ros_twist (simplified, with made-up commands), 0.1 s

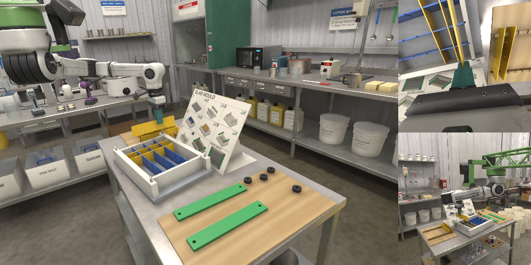R 738 76 166, -1 0 -100, -6 100 0, 2. Base. Camera 385 -888 526, 46 79 -39, 85 -53 -7

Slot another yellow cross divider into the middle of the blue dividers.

twist: {linear: {x: -0.079, y: -0.211, z: 0.000}, angular: {x: 0.01, y: -0.03, z: 0.06}}
gripper: {position: 0.000}
cmd_vel: {linear: {x: 0.000, y: 0.000}, angular: {z: 0.00}}
